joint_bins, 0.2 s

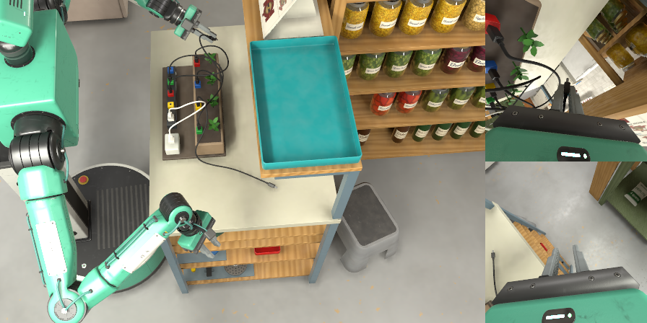R joints 2 59 1 126 39 -98 -119, 484 -477 203, 38 -27 -89, -57 -82 1, 28. L joints 19 68 -33 125 41 -34 -21, 578 284 242, 77 -42 -47, 62 39 68, 11. Torso joints 718. Base. Camera 512 -987 1649, 6 47 -88, 99 -15 -1

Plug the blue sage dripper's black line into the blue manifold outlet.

128 128 128 128 128 128 128 64 100 151 143 141 140 133 173 0 128 128 128 128
